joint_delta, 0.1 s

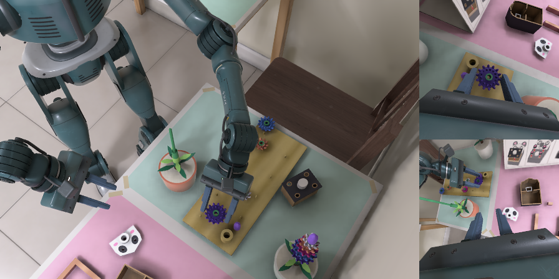R joints 54 28 -24 98 -115 97 5, 549 -142 225, 34 51 -79, 63 -75 -21, 30. L joints 63 15 -53 53 -107 64 -37, 661 59 64, 30 -53 -80, -87 -50 0, 54. Torso joints 425. Camera 942 -131 1041, -41 26 -88, 56 83 -2

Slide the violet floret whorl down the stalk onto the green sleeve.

R501500500500500501501500 L514530518597480554579496 T499
